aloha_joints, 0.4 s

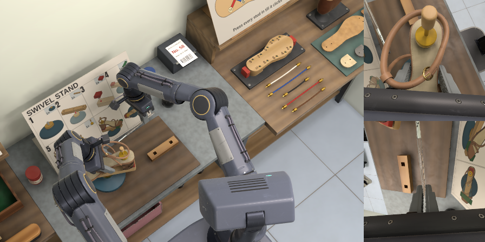R joints 6 69 22 48 -39 88 -75, 593 -186 928, -28 -3 -96, 96 6 -29, 4. L joints -11 60 -5 73 16 59 65, 529 11 927, -21 -45 -87, -90 43 0, 51. Torso joints 589. Base. Camera -161 325 2590, 35 -32 -88, -62 -78 4
[-0.201, 1.055, -0.090, 1.279, 0.280, 1.023, 1.135, 0.46, 0.106, 1.203, 0.379, 0.837, -0.688, 1.530, -1.317, 0.04, 0.589, 0.000, 0.000, 0.000]

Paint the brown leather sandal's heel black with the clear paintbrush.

[-0.201, 1.057, -0.090, 1.276, 0.280, 1.029, 1.137, 0.30, 0.178, 1.004, 0.414, 1.277, -0.775, 1.164, -1.152, 0.00, 0.588, 0.000, 0.000, 0.000]
